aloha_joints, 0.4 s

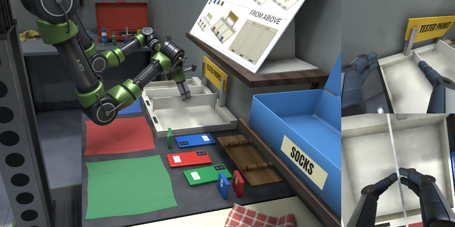R joints -22 12 108 23 -85 116, 568 -12 84, 35 -11 -93, -13 -99 7, 0, tips 0 -8 145, 12 9 146, -12 10 146. L joints 27 16 93 74 -105 32, 644 275 144, 78 -45 -44, -50 -86 0, 89, tips 0 54 146, 12 -52 147, -12 -52 147. Torso joints 536. Base. Camera 137 -1103 625, 28 84 -47, 95 -30 3
[0.471, 0.280, 1.620, 1.297, -1.840, 0.565, 0.71, 0.000, 0.054, 0.146, 0.012, -0.052, 0.147, -0.012, -0.052, 0.147, -0.386, 0.211, 1.885, 0.394, -1.491, 2.030, 0.00, 0.000, -0.008, 0.145, 0.012, 0.009, 0.146, -0.012, 0.010, 0.146, 0.536, 0.000, 0.000, 0.000]

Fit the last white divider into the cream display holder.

[0.472, 0.280, 1.620, 1.297, -1.840, 0.565, 0.71, 0.000, 0.054, 0.146, 0.012, -0.053, 0.147, -0.012, -0.052, 0.147, -0.382, 0.208, 1.869, 0.402, -1.479, 2.014, 0.00, 0.000, 0.003, 0.140, 0.012, -0.002, 0.141, -0.012, -0.001, 0.142, 0.536, 0.000, 0.000, 0.000]
